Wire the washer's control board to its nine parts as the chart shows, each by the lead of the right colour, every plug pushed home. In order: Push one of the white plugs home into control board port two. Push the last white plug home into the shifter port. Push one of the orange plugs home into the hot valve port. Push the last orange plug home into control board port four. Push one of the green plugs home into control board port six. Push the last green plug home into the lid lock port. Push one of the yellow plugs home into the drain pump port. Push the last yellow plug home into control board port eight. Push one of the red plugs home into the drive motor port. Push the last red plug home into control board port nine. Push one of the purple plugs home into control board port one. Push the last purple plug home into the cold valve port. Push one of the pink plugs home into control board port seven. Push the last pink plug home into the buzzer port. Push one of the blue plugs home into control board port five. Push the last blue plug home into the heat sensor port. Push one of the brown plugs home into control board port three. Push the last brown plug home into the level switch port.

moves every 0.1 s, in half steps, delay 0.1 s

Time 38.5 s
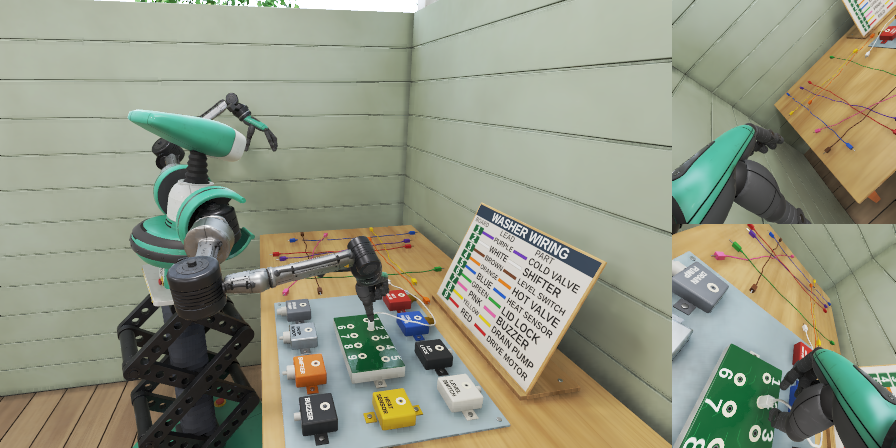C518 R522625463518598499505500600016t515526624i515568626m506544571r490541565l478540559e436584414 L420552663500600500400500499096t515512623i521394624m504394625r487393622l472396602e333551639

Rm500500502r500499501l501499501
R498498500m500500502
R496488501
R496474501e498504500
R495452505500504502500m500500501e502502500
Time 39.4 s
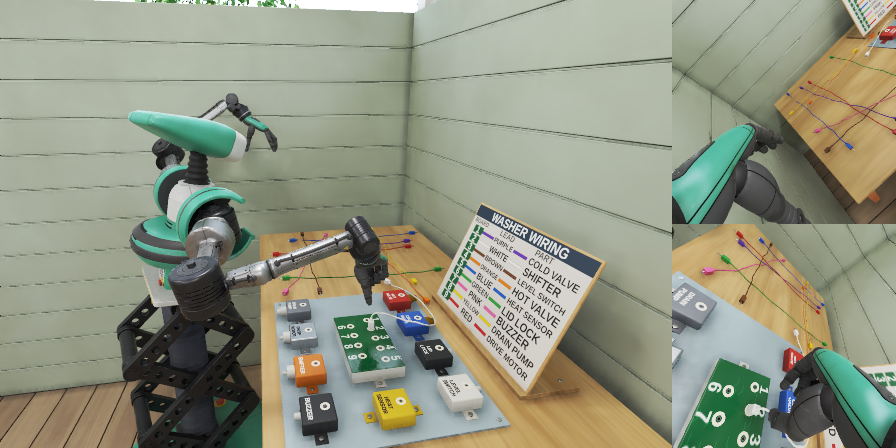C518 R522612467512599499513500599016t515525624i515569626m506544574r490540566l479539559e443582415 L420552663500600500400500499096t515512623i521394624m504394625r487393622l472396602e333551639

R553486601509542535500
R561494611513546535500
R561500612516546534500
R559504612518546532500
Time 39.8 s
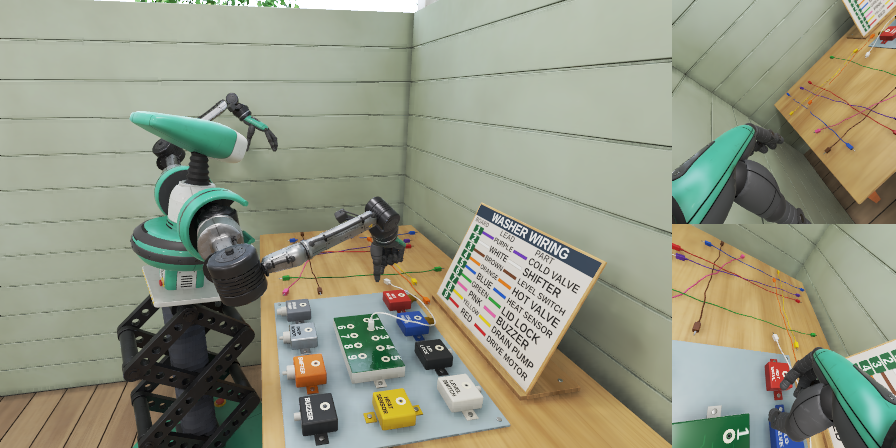C518 R532608488488599505541500591016t515525624i515569626m506544574r490540566l479539559e461579423 L420552663500600500400500499096t515512623i521394624m504394625r487393622l472396602e333552639

R557510608520546531500
R553528599523548527500e554494538
R549546590525548526500e539498528
R538568575528546522500e525502519
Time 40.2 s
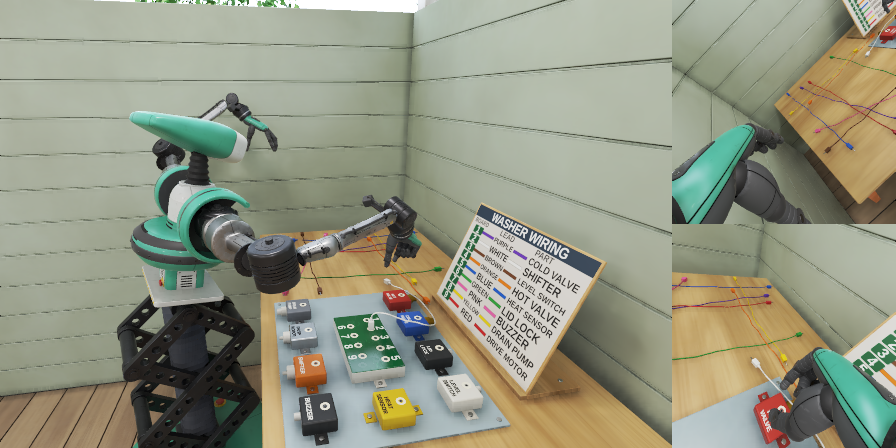C518 R542612510472593525567501574016t515525624i515569626m506544574r490540566l479539559e473578431 L420552663500600500400500499096t515512623i521394624m504394625r487393622l472396602e333551639

R528586563529544520500
R514588550527540516500
R502580539524534513500
R495558525517524508500
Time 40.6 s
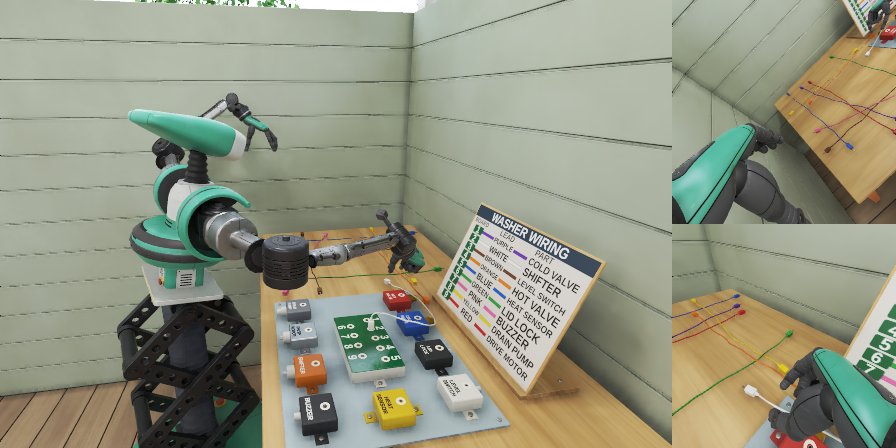C518 R546627523469581549585501552016t515525624i515569626m506544574r490540566l479539559e476580433 L420552663500600500400500499096t515512623i521394624m504394625r487393622l472396602e333551639

R493538513511516504500
R495518503
R498506500502504500500
hold
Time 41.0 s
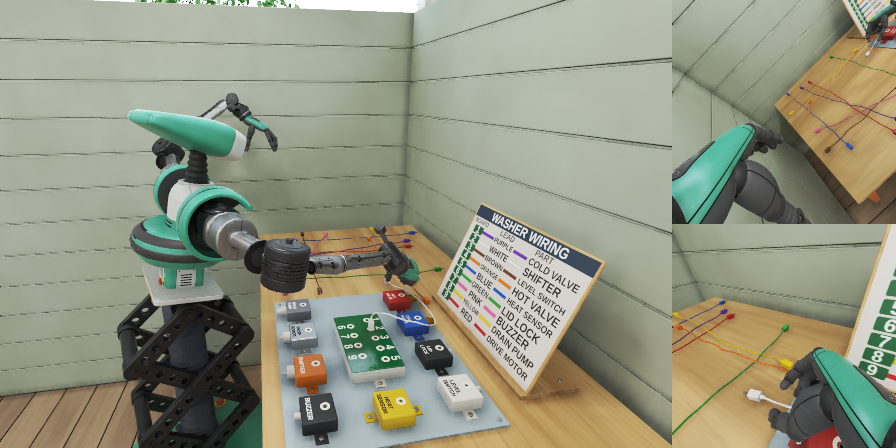C518 R545633526472577558590501544016t515525624i515569626m506544574r490540566l479539559e475581433 L420552663500600500400500499096t515512623i521394624m504394625r487393622l472396602e333551639

hold
R498504508500500498500
R496508520
R493516535
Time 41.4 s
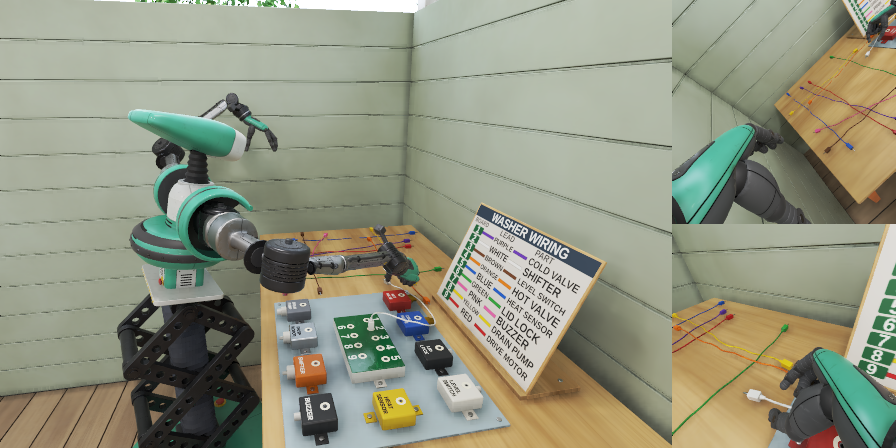C518 R545634527472577558590500543016t515525624i515569626m506544574r490540566l479539559e476581433 L420552663500600500400500499096t515512623i521394624m504394625r487393622l472396602e333551639

R491520545500498500500
R490526547
R492526539
R492526527
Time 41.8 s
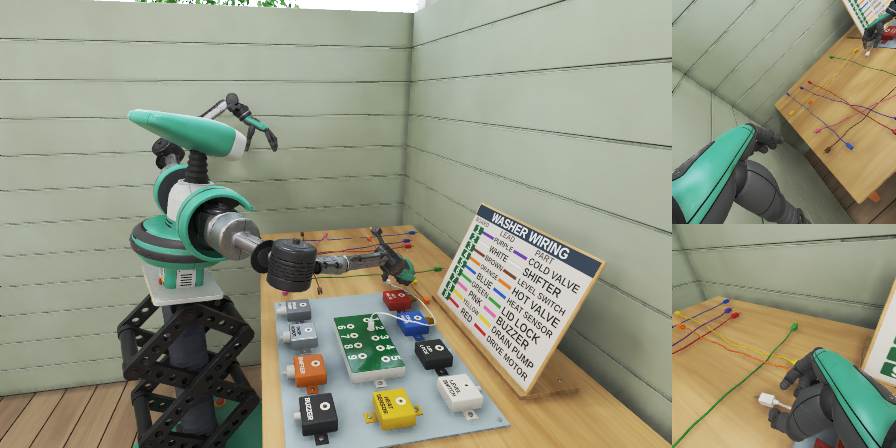C518 R544638536472577558590500544016t515525624i515569626m506544574r490540566l479539559e480583437 L420552663500600500400500499096t515512623i521394624m504394625r487393622l472396602e333551639

R495524515
R496518507
R499512504
hold
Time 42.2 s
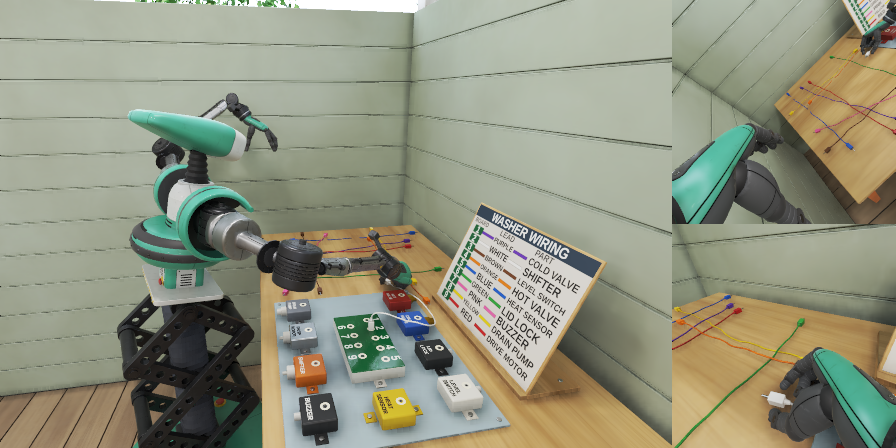C518 R543643539472577558590500544016t515525624i515569626m506544574r490540566l479539559e481584439 L420552663500600500400500499096t515512623i521394624m504394625r487393622l472396602e333551639

hold
hold
R498500498500502500500t500505500i501493500
R496500497500504500500
Ri501493500
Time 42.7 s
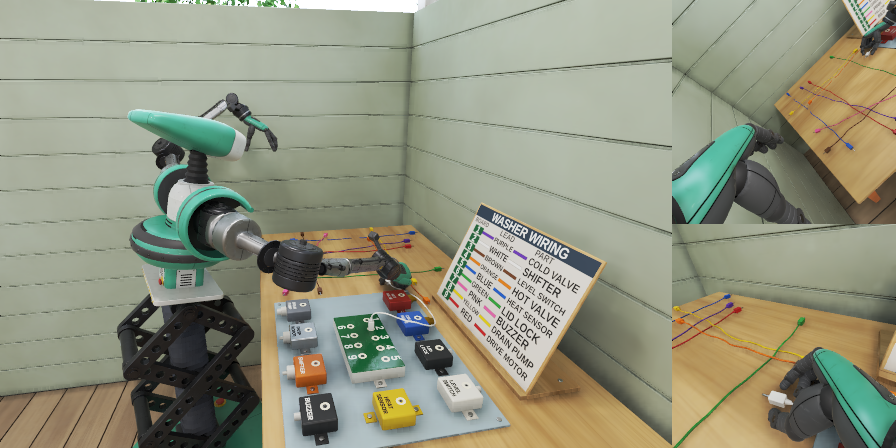C518 R542643539472577558590500543013t516527624i515566626m506544574r490540566l479539559e481584438 L420552663500600500400500499096t515512623i521394624m504394625r487393622l472396602e333551639

R498500498500502500500t499504500i500493500
Rt499504500i500493500
Rt499504500i500493500
Rt499500500
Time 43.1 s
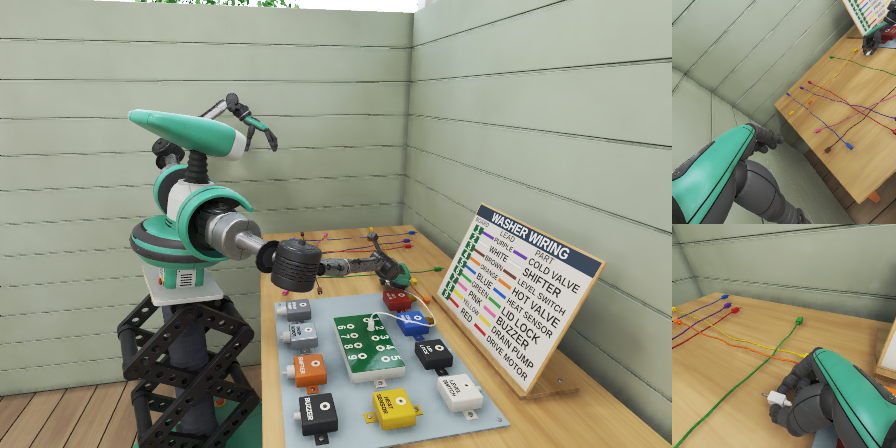C518 R542643539473577558591500542005t516531625i516558626m506544574r490540566l479539559e480583438 L420552663500600500400500499096t515512623i521394624m504394625r487393622l472396602e333551639

Rt500508498i502490497m500500499l500500499
Rt501514496i503484494m500500497r500500497l500500498
Rt500512497i502488495l501500497
Rt500510497i501490496m500500497r500500497
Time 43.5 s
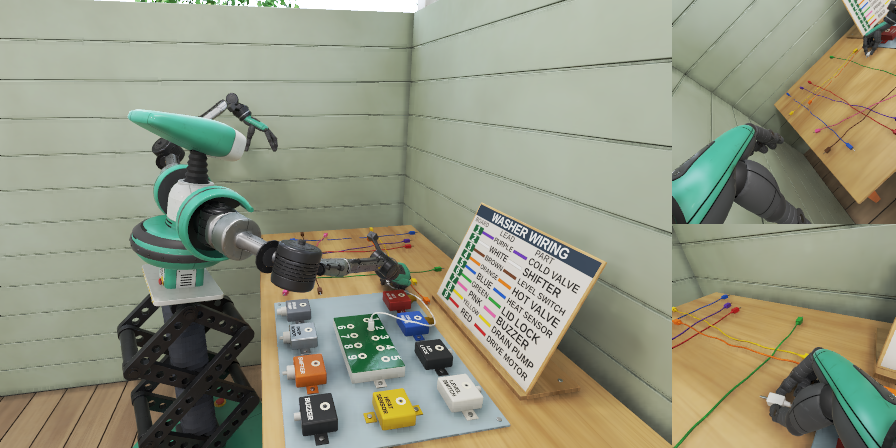C518 R542643539473577558591500542003t516531625i516555626m506544572r490540564l479539558e480583438 L420552663500600500400500499096t515512623i521394624m504394625r487393622l472396602e333551639

Rm500500497r500500497l501501497
Ri502490497m500500497
Rm500500497r500500497l500500498
Rm500500497r500501497l500500498
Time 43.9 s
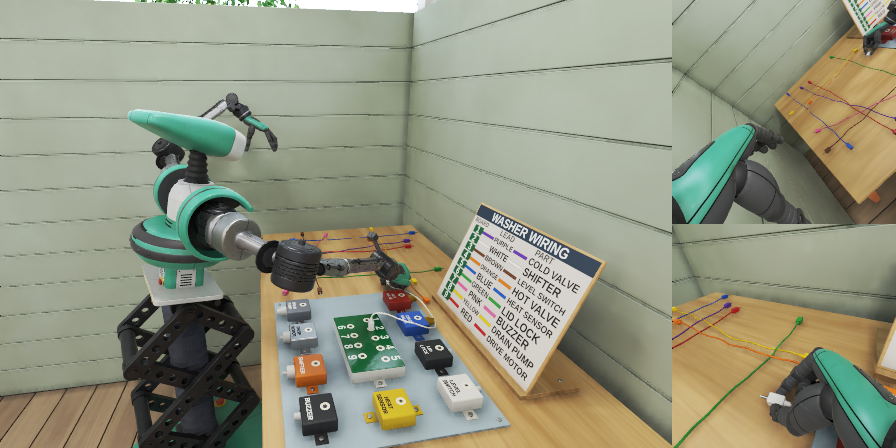C518 R542643539473577558591500542003t516532624i516556626m507544569r490540561l479540555e480583438 L420552663500600500400500499096t515512623i521394624m504394625r487393622l472396602e333551639

R500496500
R500488500498500498500m500500497r500501498l500501498
R500476498495496497500
R497462495493488496500
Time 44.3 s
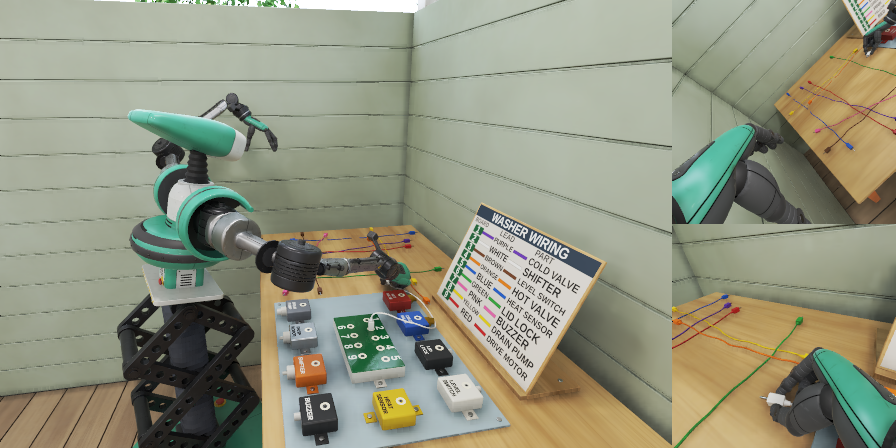C518 R542642539474577558591500542003t515532624i517556626m507544565r490541558l479540553e480583438 L420552663500600500400500499096t515512623i521394624m504394625r487393622l472396602e333551639

R495452487493476496500m500501499r500501499l500501499
R492448478494462499500
R488444469496452499500t501512497i501488496l500501499e504488503
R479440465498446498500t501511497m500500499r499501499e504486503
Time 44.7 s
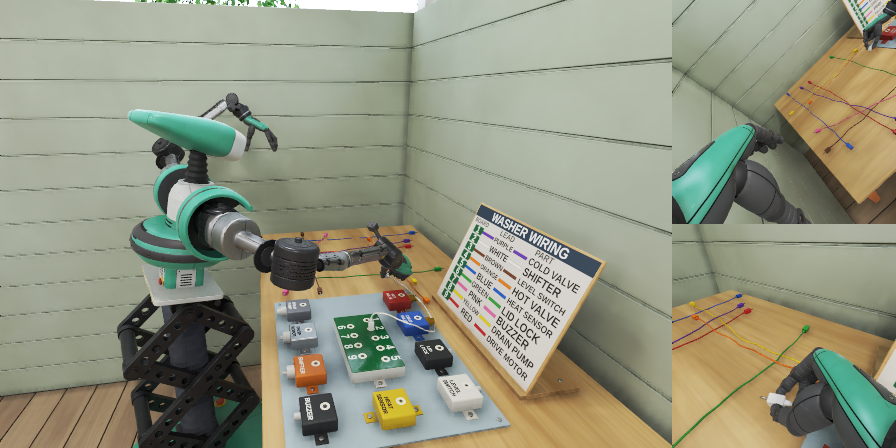C518 R541633535465581548581500559004t515532624i517556626m507545564r490542557l478541552e480581437 L420552663500600500400500499096t515512623i521394624m504394625r487393622l472396602e333551639

R466432456499446496500t501512497i502487495
R454424446495450495500t502514496i503485494
R444416435493454494500t502516496i503483494r500501499
R434410431493456493500t502518494i503482493
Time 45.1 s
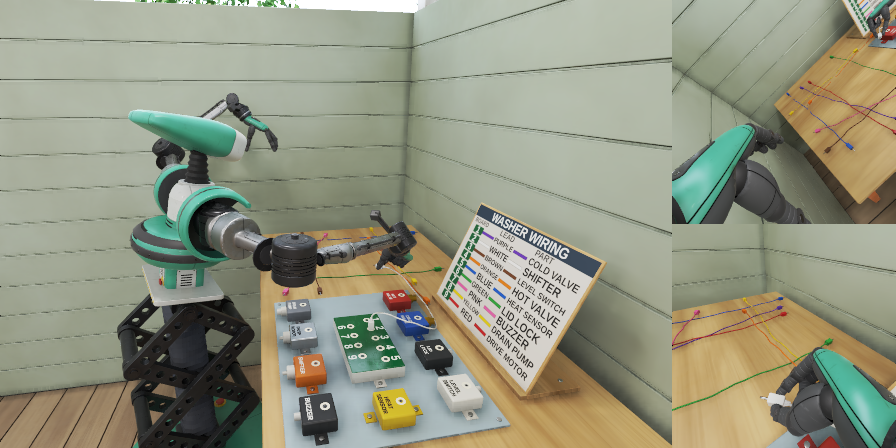C518 R533619525454583531555499583003t515532625i517555626m507545563r489543557l478541551e477578435 L420552663500600500400500499096t515512623i521394624m504394625r487393622l472396602e333551639

R431408429496456491500t502520493i503481492
R429408428496456491500t502519494i503480492
R429410428494456491500
R429410428494456489500t504518494
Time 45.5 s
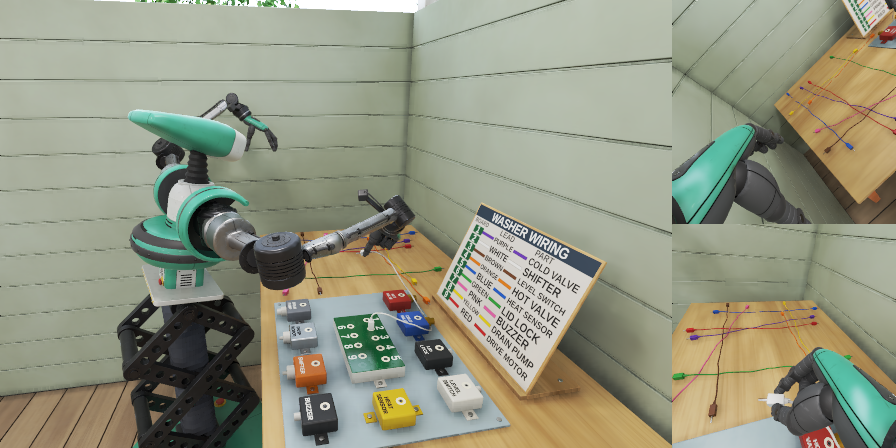C518 R519601510454587515528499596002t513533624i517555626m507545563r490543556l478541551e471577429 L420552663500600500400500499096t515512623i521394624m504394625r487393622l472396602e333551639

R431420420497458487500
R430436412497462485500
R430458402499466484500
R428476391500468480500e434518462
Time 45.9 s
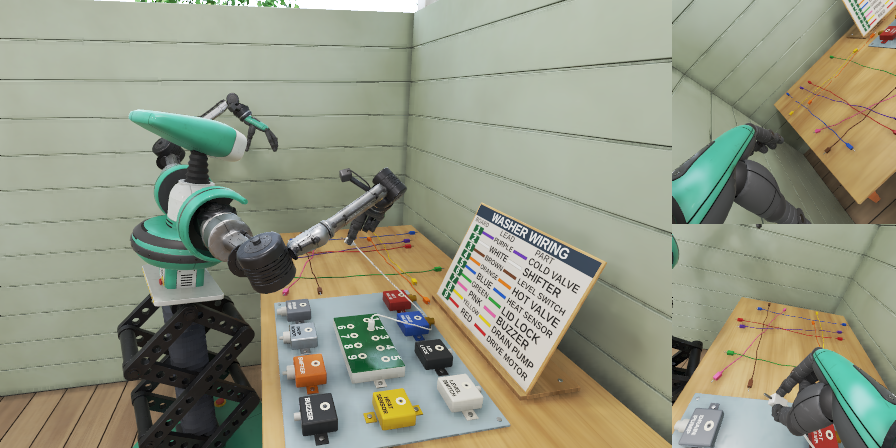C518 R507588492461592501502499600003t511532624i516555626m507545563r490543556l478541551e463577423 L421552663500600500400500499096t515512623i521394624m504394625r487393622l472396602e333551639

R430488382501472476500e422528462
R433498378501474476500t503513496e417534467
R442502384502476478500t501498502i499503502m500499511r500497510l501498509e416524472
R464504425500484488500t501501502e448510485
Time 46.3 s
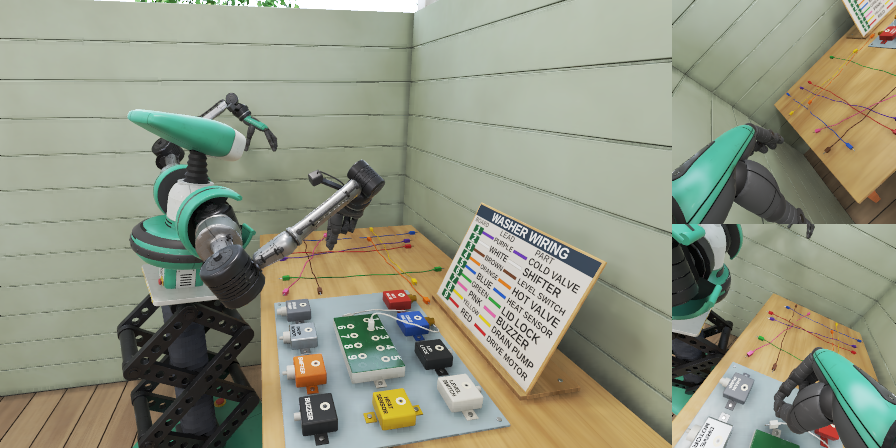C518 R494585469478597497482499598000t513538623i517547624m507545563r490543556l478541551e446582416 L420552663500600500400500499096t515512623i521394624m504394625r487393622l472396602e333551639

R488502471499492496500t502503501e482498496
Rt502506500
Rt502505498i501498499l500499500
Rt501504499i500498500m500500499r500500499l500500499
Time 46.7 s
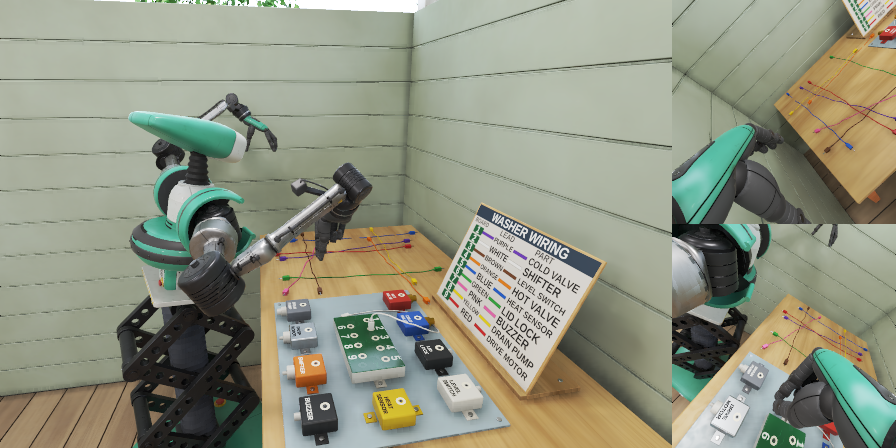C518 R491586462482598496477499597000t514539625i517550625m507544574r490540566l479539560e444582416 L420553663500600500400500499096t515512623i521394624m504394625r487393622l472396602e333552639

Rt501503499i500499500
Rt502505499i500499500 L498498498
R500502502500498500500t502506499i501496499r500500499l500500499
R504514511502492500500t501500499i500501500
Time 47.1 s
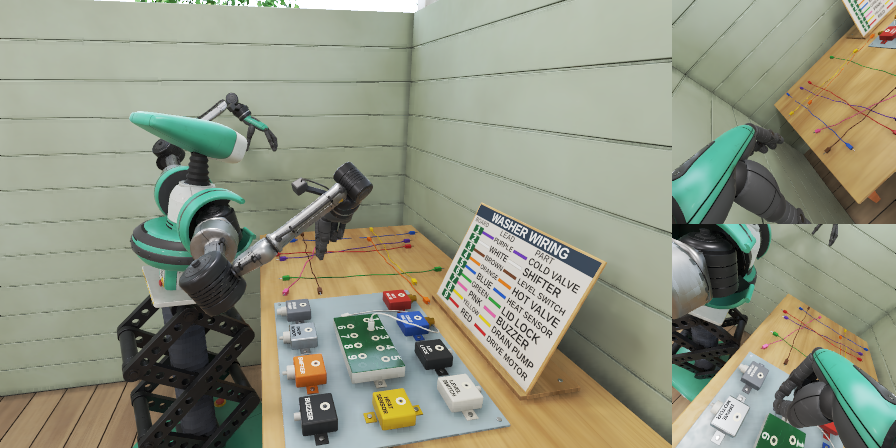C518 R491586462482598496477500597000t514540625i517551626m507544573r490540565l479539559e444582416 L420552663500600500400500499096t515512623i521394624m504394625r487393622l472396602e333552639

R509534524502486502500t501492500i498511501m500500501r500500501l501500500
R516562542499486504500t501487500i498518501l501500501
R524582560499488506500t501488500i498517500
R534592572498486508500l500500501
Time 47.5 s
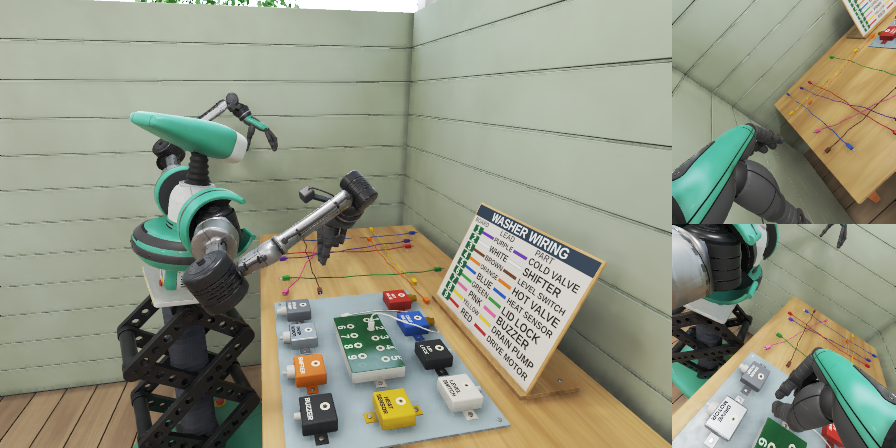C518 R493595468480598495469499595006t515531625i515561627m507544574r490540565l479539559e447581416 L420552663500600500400500499096t515512623i521394624m504394625r487393622l472396602e333552639

R549590578496482511500
R567582581493476515500
R579572582490472518500
R578566577488468520500
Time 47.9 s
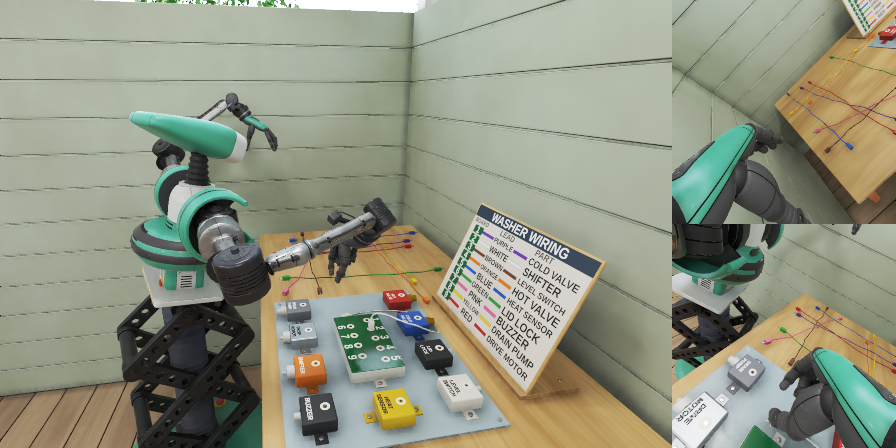C518 R504612483472595488456499590015t515526624i515568625m507544574r490540566l479539560e467579426 L420552663500600500400500499096t515512623i521394624m504394625r487393622l472396602e333552639

R567562563486466520500
R541562539486468518500
R517560518487472516500
R500548502490478510500e527506536
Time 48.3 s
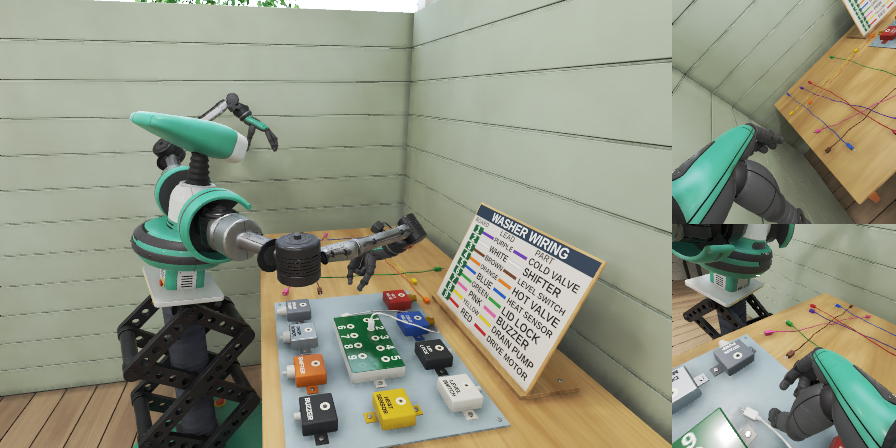C518 R515625494463588472437499578015t515526624i515568625m507544574r490540566l479539560e485581443 L421552663500600500400500499096t515512623i521394624m504394625r487393622l472396602e334552639

R495530495494486507500
R495512495498494502500
hold
R500500500
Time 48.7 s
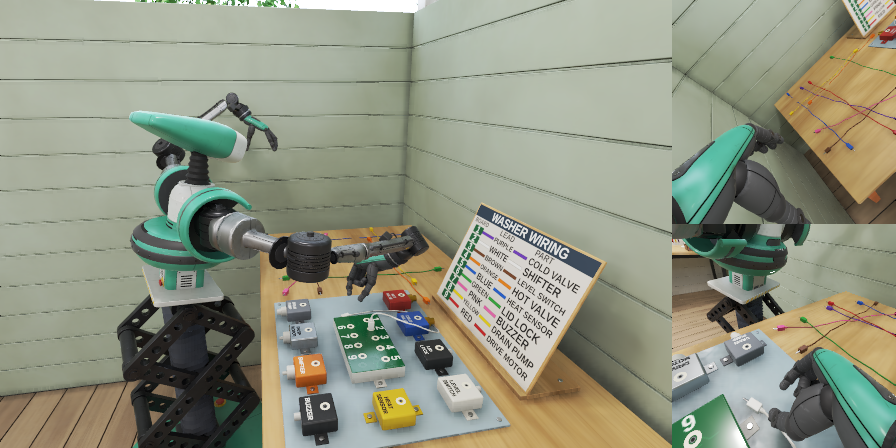C518 R514630493462586465431499572015t515526624i515568625m507544574r490540566l479539560e486582445 L420552663500600500400500499096t515512623i521394624m504394625r487393622l472396602e333551639

hold
Rt500502500i500499500
R498500498500502500500t500504499i500497499
R495500495498506500500t501509498i501492498m500500498r500500498l500500498
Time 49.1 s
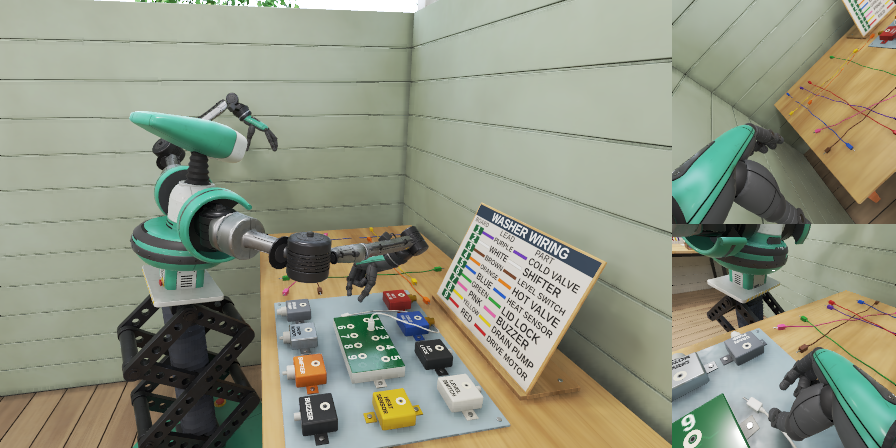C518 R514630493462586465431499572013t515527624i515567625m507544574r490540566l479539560e486582445 L420552663500600500400500499096t515512623i521394624m504394625r487393622l472396602e333551639

R490502488498512500500t500503500i500498500m499500500r501500500l500500499
R484504480498518500500t500505499i500496499m500500499r500500499l500500499
R481508476498522502500t500507498i501494498m500500497r500500497l501500497
R479510475500522502500t500496501i500502501m500500501r500500501l500500501
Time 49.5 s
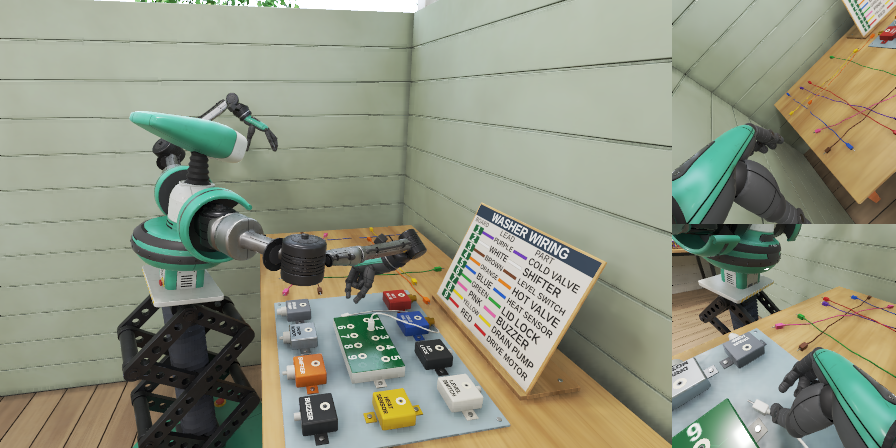C518 R511631490458585468439500580003t515534623i516561624m506544572r490540564l479539558e482581440 L420552663500600500400500499096t515512623i521394624m504394625r487393622l472396602e333551639

R482516480500518502500r500500502
R489518485500512500500i499506502m500500502r500500502l500500502
R493518493500506500500m500500501r500500501
R497512495
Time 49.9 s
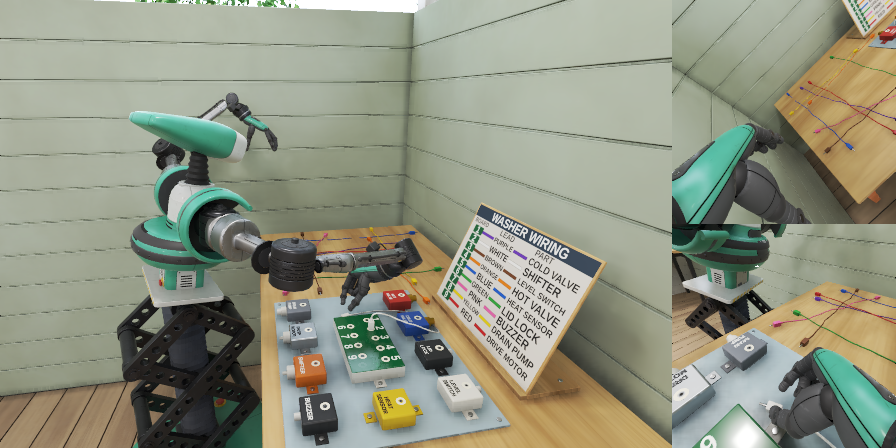C518 R508635487455585472447500585011t515528625i515565626m506544574r490540566l479539559e478582435 L420552663500600500400500499096t515512623i521394624m504394625r487393622l472396602e333551639

R498508498
hold
hold
hold
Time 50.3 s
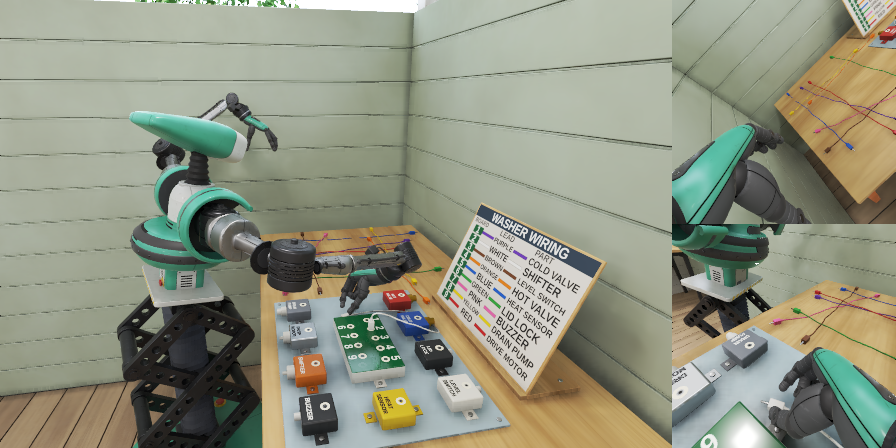C518 R508636486455585472447500585012t515528625i515565626m506544574r490540566l479539559e478582435 L420552663500600500400500499096t515512623i521394624m504394625r487393622l472396602e333551639

R500500502
R500504502
R500508500
R500512498
R500512500
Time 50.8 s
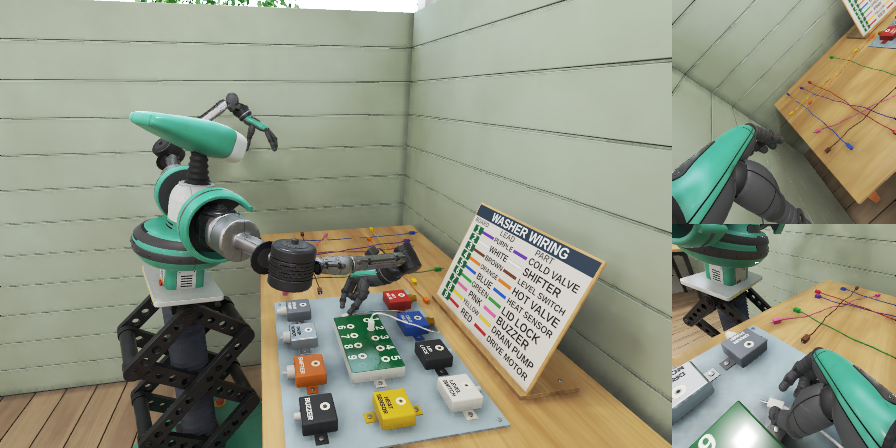C518 R508637486455585472447500585012t515528625i515565626m506544574r490540566l479539559e478582435 L420552663500600500400500499096t515512623i521394624m504394625r487393622l472396602e333551639

R498512500
R498512500
R500512498
R500512500
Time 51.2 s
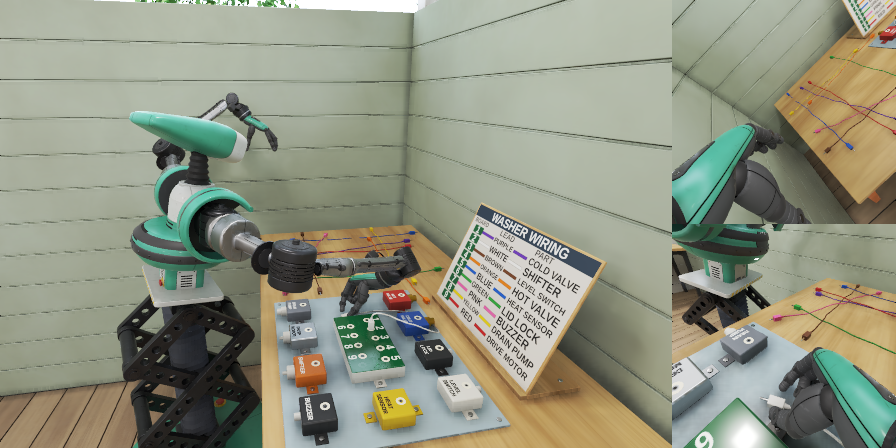C518 R508640486455585472447500585012t515528625i515565626m506544574r490540566l479539559e479583436 L420552663500600500400500499096t515512623i521394624m504394625r487393622l472396602e333551639

R500512500
R500510500
R500498500t499500500
R498498500t498500500
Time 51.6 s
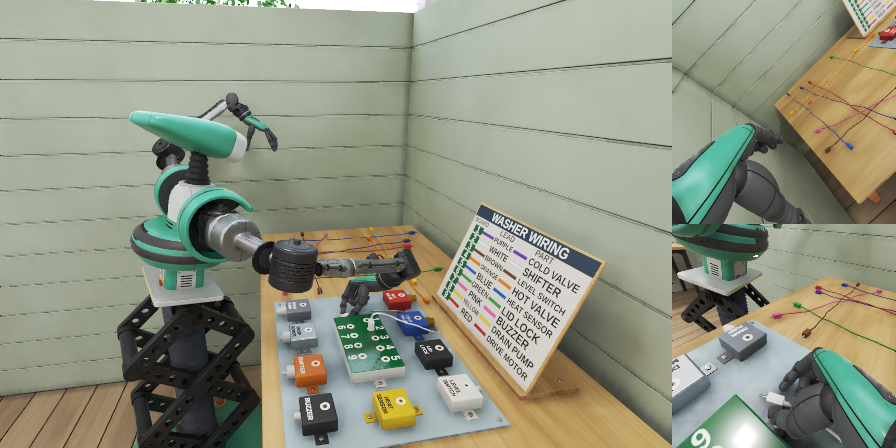C518 R508641487455585472447500585012t517528625i515565626m506544574r490540566l479539559e479583436 L420552663500600500400500499096t515512623i521394624m504394625r487393622l472396602e333551639

Rt498500500
hold
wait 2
R496502497t500504500i500497500
R493502496t499506500i500495500
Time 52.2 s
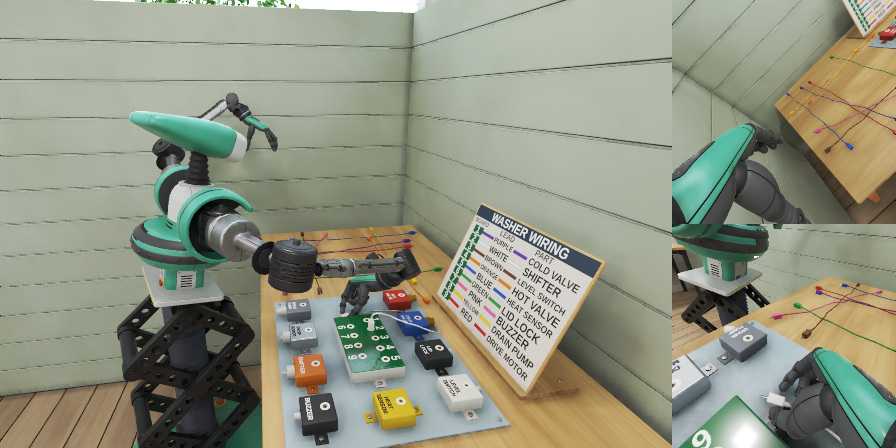C518 R508641486455585472447500585011t515528625i515565626m506544574r490540566l479539559e479583436 L420552663500600500400500499096t515512623i521394624m504394625r487393622l472396602e333551639

Ri500495500
R496504497t499506500i500494500
Rt500505500i500494500
R500500500t500501500i500497500
